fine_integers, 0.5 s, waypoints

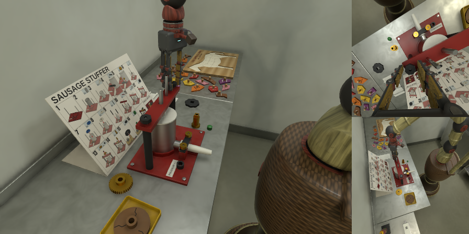R 577 51 229, -1 0 -100, 17 98 0, 43. Camera 185 618 560, 45 -68 -58, -83 -56 2
57658,5054,22855,-2743,-31208,-26,4311

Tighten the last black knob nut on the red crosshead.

57697,5078,22823,15776,-27072,-131,4314
